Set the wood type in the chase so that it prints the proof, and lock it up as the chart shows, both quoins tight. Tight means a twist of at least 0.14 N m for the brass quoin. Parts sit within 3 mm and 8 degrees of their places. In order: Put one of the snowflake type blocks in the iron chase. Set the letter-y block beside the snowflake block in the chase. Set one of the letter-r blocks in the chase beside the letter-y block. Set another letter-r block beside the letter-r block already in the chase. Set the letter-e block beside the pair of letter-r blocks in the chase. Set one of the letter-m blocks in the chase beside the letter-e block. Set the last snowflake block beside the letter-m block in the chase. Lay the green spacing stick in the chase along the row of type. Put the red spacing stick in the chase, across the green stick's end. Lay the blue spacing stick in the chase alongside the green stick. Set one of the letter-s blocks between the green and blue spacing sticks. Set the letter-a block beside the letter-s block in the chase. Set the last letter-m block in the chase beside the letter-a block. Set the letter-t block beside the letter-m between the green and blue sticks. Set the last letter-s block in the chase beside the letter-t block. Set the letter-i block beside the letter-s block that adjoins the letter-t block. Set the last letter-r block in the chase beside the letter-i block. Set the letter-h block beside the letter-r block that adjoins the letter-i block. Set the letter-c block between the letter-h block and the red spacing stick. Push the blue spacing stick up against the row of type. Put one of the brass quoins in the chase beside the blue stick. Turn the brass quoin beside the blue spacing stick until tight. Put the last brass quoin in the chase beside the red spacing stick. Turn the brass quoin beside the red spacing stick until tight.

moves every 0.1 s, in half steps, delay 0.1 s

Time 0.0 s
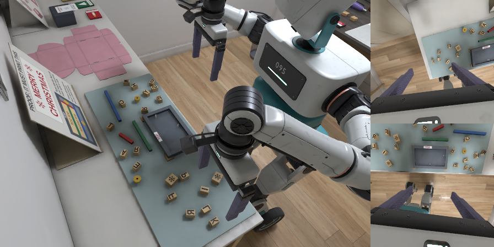C549 R524640439500600500459500591128e509606505 L525639322500600500459500591128e593602315

hold
B500500496
B500500487
B500500474
L498500501 B500500461
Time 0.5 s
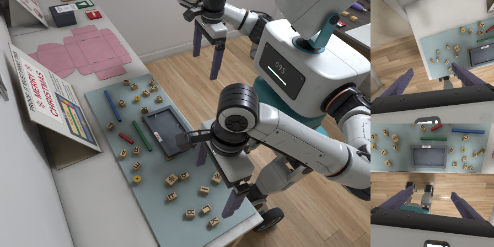C549 R524640442500600500462500592128e510606506 L522639325500600500462500592128e591602315

R500500503 L497500502 B500500449
B500500440
L500500503 B500500433
B500500429
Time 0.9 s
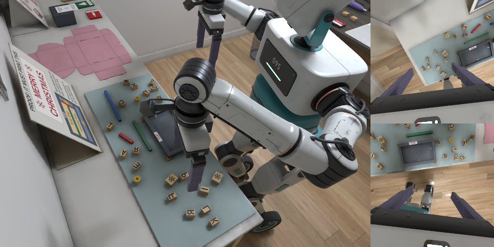C549 R526640457500600500478500597128e521606522 L504639342500600500477500597128e573602321

B500500426
B500500426
B500500429
B500500434
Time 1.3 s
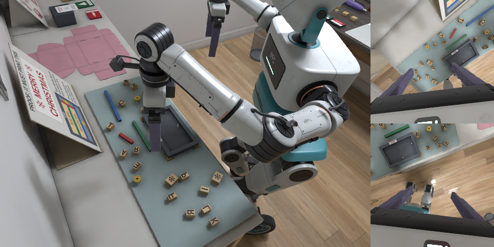C549 R532640475500600500497500600128e542606541 L488639367500600500497500600128e548602334

B500500441
B500500450
B500500462
L500500497 B500500474
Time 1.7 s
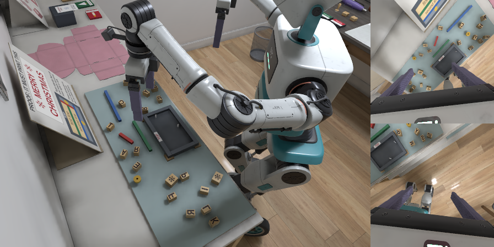C549 R541640491500600500517500598128e563606553 L476639394500600500517500599128e530602348

B500500487
R499500498 L500500497 B505500496
B518500501
B534500501
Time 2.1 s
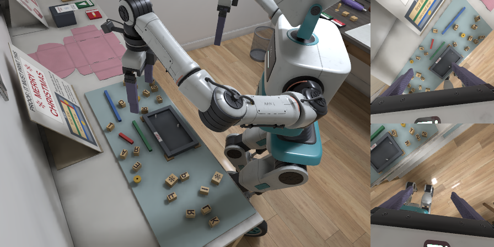C549 R542639494500600500521500598128e568606556 L474639399500600500521500598128e525602353

B546500500
B548500500
B541500500
B527500500
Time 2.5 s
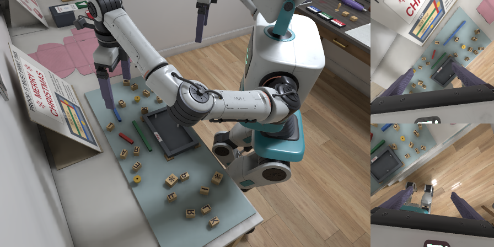C549 R522640498500600500521500598128e550606560 L454639403500600500520500598128e508602356

hold
L504496499 B500500507
B498500519
B499500531
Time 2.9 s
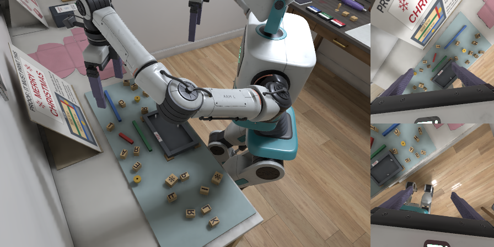C549 R517640498500600500519500598128e542606561 L451639402500600500519500598128e501602357

R496500498 L498502497 B500500542
L502500496 B500500552
R500500497 B500500561
B501500567
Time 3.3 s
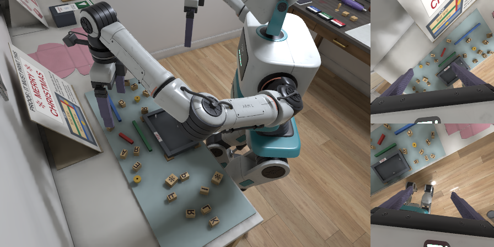C549 R510640487500600500505500600128e528606553 L458639382500600500505500600128e513602346

B501500572
L500500500 B500500575
L502500499 B500500575
B500500573
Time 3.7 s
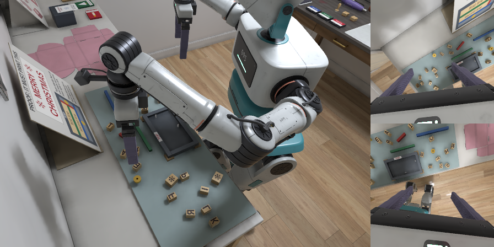C549 R503640469500600500486500599128e506606536 L472639357500600500486500599128e536602331

B500500569
B500500564
B500500556
B500500547
